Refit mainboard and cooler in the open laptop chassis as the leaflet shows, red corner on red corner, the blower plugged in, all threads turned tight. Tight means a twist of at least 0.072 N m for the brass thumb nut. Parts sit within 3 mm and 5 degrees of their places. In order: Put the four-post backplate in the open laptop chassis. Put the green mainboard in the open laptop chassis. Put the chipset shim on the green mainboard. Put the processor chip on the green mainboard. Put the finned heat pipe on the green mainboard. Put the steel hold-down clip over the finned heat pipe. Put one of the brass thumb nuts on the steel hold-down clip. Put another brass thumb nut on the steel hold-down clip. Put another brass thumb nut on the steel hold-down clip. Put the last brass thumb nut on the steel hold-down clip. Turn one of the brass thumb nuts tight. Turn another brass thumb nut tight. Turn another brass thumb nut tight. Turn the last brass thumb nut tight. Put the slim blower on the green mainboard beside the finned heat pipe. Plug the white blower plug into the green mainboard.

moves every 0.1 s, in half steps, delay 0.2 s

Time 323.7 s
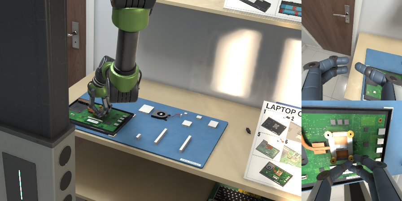C529 R463743656514599493592484465000t500493643i512511646m488497641e488666571 L398678693516568571597502476012t500515629i512486630m488486631e396669580

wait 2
Rt500519488m500491494
Ri500473484
Rt500510494i500483492m500496497
R502496504503496501500t500499499i500497499m500502500
R501494506503494501500t500496500i500501500m500504500
R502494504503488501500t500495500i500503500m500505501
R501494502502488499500t500495500i500503500m500506501
Rt500493501i500505500m500511502
Rt500492502m500513503
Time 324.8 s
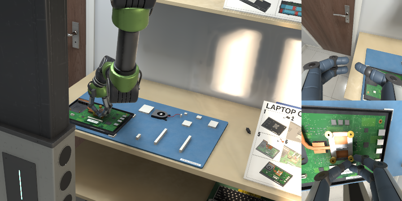C529 R463743656514599494593484467000t500490643i512513646m488500641e489666571 L398678693516568571597502476012t500515629i512486630m488486631e396669580

R502498499t500492503i500502500m500512504
R502498499t500493503i500501500m500508503
Rm500505502
hold
Rt500498501
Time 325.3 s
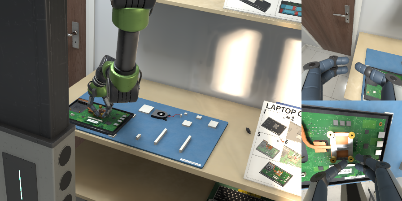C529 R464742656515599495594484471019t500480645i512517646m488515645e489666571 L398678693516568571597502476012t500515629i512486630m488486631e396669580

Rt500499501m500501501
hold
Rt500500501m500500501
Rm500499500
R501500497500498500500t500503500i500498500m500497500
R502500499500474500500t500505498m500497499
R502498499500444500500t500509497i500495499m500495499
R502498499500422500500t500502499i500499500m500499500
R504498498500410500500
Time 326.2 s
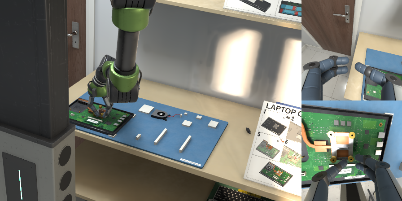C529 R464742656515599496595484474017t500482646i512516646m488516647e489666571 L398678693516568571597502476012t500515629i512486630m488486631e396669580

R504500498501408502500t500497501i500502501
R505500497499408503500
R503502496498432501500m500501500
R501502497500460500500
R501502497
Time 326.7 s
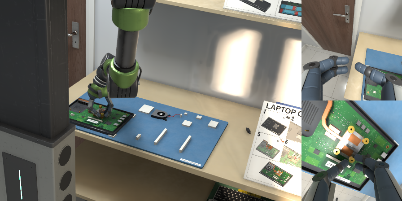C529 R464742657515599506593484534014t500484645i512515647m488515646e488664577 L398678693516568571597502476012t500515629i512486630m488486631e396669580

hold
hold
hold
hold
hold
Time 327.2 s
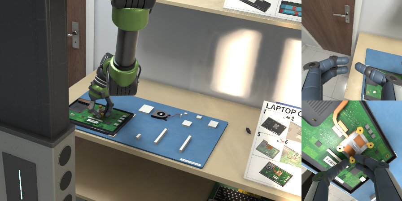C529 R464743657513599508585484550015t500484645i512516647m488516646e488664579 L398678693516568571597502476012t500515629i512486630m488486631e396669580

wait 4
Ri500499500m500499500
R501498497500502500500t500505500i500494500m500495500
hold
R503498496t500505500i500494500m500495500
R503498496i500500499m500495500
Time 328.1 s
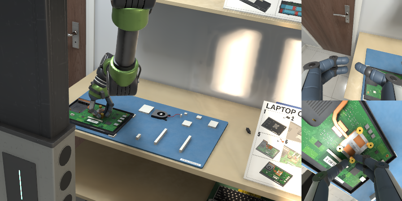C529 R464743657513599508585484550013t500484645i512515647m488515647e488664579 L398678693516568571597502476012t500515629i512486630m488486631e396669580

Rt500499500m500495500
Rm500495500
Rt500506498i500494498m500497499
Rt500518491i500485494m500489494
Rt500527485i500477490m500482490
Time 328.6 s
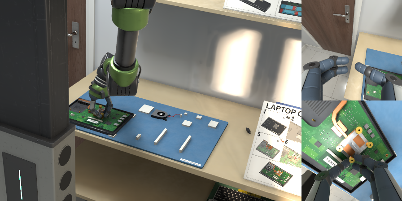C529 R465742657513599508586484549007t500486646i512514647m488507647e488664579 L398678693516568571597502476012t500515629i512486630m488486631e396669580

Rt500528482i500474487m500481489
R500498500500500500500t500525485m500487492
Rt500523486i500473486
hold
Rt500522487
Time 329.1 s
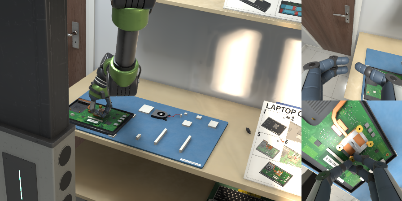C529 R465743656514599508586484549000t500493643i512513647m488497642e488664578 L398678693516568571597502476012t500515629i512486630m488486631e396669580

hold
hold
R499496503500512500500
R499496503500524500500
R496496502500534500500
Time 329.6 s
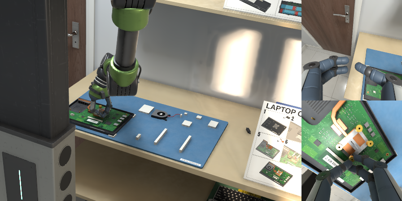C529 R465743656514599507586485549000t500493643i512512646m488497641e488664579 L398678693516568571597502476012t500515629i512486630m488486631e396669580

R496498502503538501500
R496498502503538501500
R497498504503538501500
R497496504500538500500
R497496504500538500500t500523486i500476489
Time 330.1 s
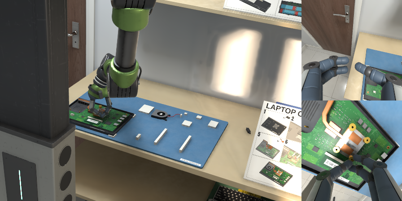C529 R465743656515599504594484530000t500494642i512511646m488497641e488664577 L398678693516568571597502476012t500515629i512486630m488486631e396669580

R496496505500540500500
R497496506503540501500
R497496506503538501500
R497496508503536501500i500476488m500488493
R496494509503526501500t500520487m500487493
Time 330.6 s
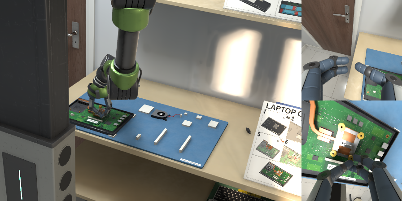C529 R464743656516599499599484503000t500496642i512510646m488498642e488665574 L398678693516568571597502476012t500515629i512486630m488486631e396669580

Rt500515491m500486493
R493496508
hold
Rt500515490i500479488
Rm500485492
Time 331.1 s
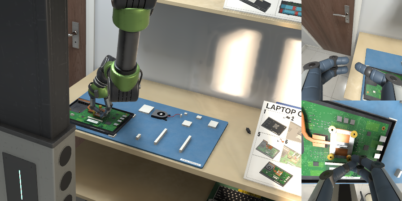C529 R465743655515599496598484486000t500503639i512507646m488499642e489666572 L398678693516568571597502476012t500515629i512486630m488486631e396669580

R496496505t500512492i500481490m500487494
R498496501t500500499i500491495m500499499
R500496496t500486505i500504500m500511503
R501496493t500481506i500509501m500516504
R498496492t500482506i500510501
R499496494i500507501
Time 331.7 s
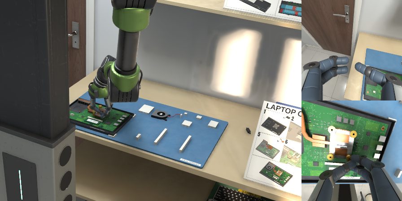C529 R465743655515599497598484486000t500501639i512507645m488501643e489666572 L398678693516568571597502476012t500515629i512486630m488486631e396669580

R498494496t500491503i500502500
R501492497t500497501
R501490497t500499500
R501490497
R501492497t500501500
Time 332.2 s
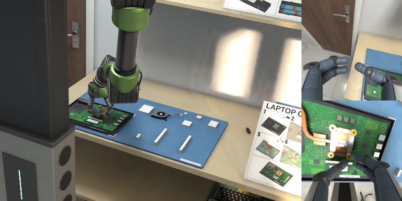C529 R464742655515599497598485486016t500483646i512516646m488515647e489666570 L397678693516568571597502476012t500515629i512486630m488486631e396669580

R501494497
hold
hold
hold
R502488499503484501500
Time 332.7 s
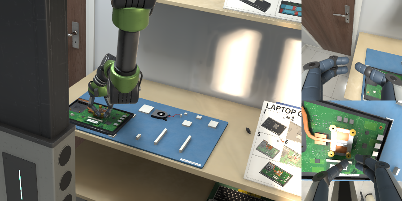C529 R465740655515599497598485486015t500484646i512516646m488515647e489667570 L398678693516568571597502476012t500515629i512486630m488486631e396669580

R503478501507462501500
R505474504513428502500
R504476507517400502500
R505480509518376500500
R506484511517362493500
R505486513517356485500
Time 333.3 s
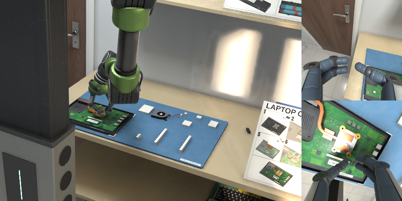C529 R465737656514599508597485519015t500484646i512516646m488515647e489667570 L398678693516568571597502476012t500515629i512486630m488486631e396669580

R505488513516354478500
R502490512512356471500
R504490512511356465500
R504494512509358461500
R505496513507358458500
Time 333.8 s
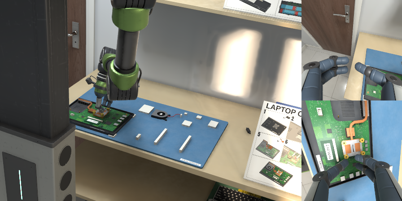C529 R466734659504595530533470590015t500484646i512516646m488515647e488665574 L398678693516568571597502476012t500515629i512486630m488486631e396669580

R505496513505358454500
R506496515504358451500
R506498515501360450500
R507500514496360450500
R507500514493360452500
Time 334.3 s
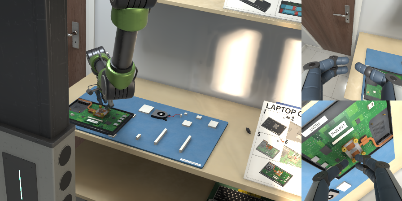C529 R467733663497593536432472568015t500484646i512516646m488515647e484665574 L398678693516568571597502476012t500515629i512486630m488486631e396669580

R506500515490358455500
R508500516488358459500
R508500516485356463500
R508500516481358467500
R507502517477360474500
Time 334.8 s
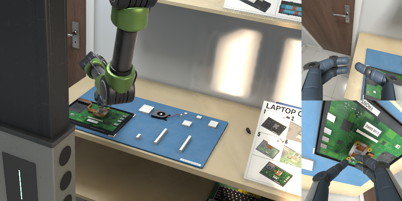C529 R468734667495596526403502474015t500484646i512516646m488515647e485667568 L398678693516568571597502476012t500515629i512486630m488486631e396669580

R507502517474368480500
R507502517473378487500
R506506515477402491500
R505512513484428495500
R503512505489458497500
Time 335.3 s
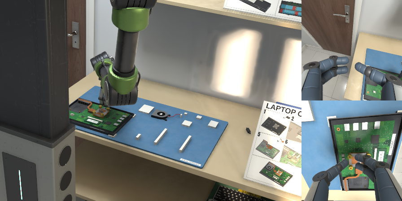C529 R469735670498600503470502405015t500484646i512516646m488515647e487667569 L398678693516568571597502476012t500515629i512486630m488486631e396669580

hold
hold
hold
hold
hold
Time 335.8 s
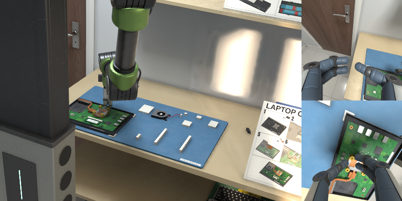C529 R469736671500600495503495400015t500484646i512516646m488515647e488665573 L398678693516568571597502476012t500515629i512486630m488486631e396669580

R502502499 L501500497
R502506499 L501504497
R502508499e500510500 L501508497e500510500
R501506497
hold
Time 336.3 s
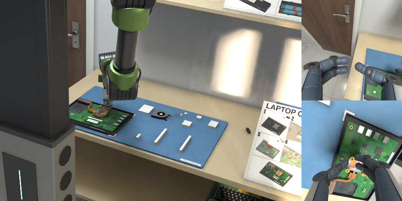C529 R469737672500600494503494400015t500484646i512516646m488515647e488665574 L398679693516568571597502476012t500515629i512486630m488486631e396669580

hold
hold
R501506497t500502500i500498500m500498500
R499512498t500504498m500497499
R499518498t500501500m500498500
R499516498502498499500t500504499i500498499m500497499
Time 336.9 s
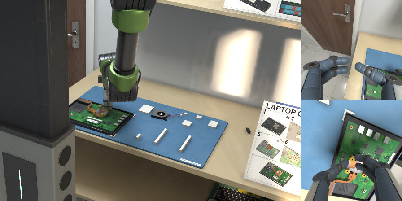C529 R469738671500600495503495400014t500484646i512515646m488515647e488667574 L398679693516568571597502476012t500515629i512486630m488486631e396670580

R501512497t500498501i500501500m500501500
Rt500499500i500500501m500501500
R501502497501500502500t500498501i500500501m500501501
hold
hold
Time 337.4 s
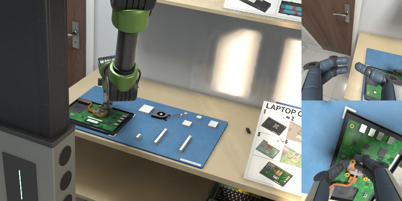C529 R469741672501600495503495400011t500486645i512514646m488513646e488667574 L398679693516568571597502476012t500515629i512486630m488486631e396670580

hold
R502498499500504500500t500506500i500494500m500494500
R500498500499508498500
R500498500499512498500t500506500i500494500m500494500
R499498498500518500500t500501499i500499499m500498499
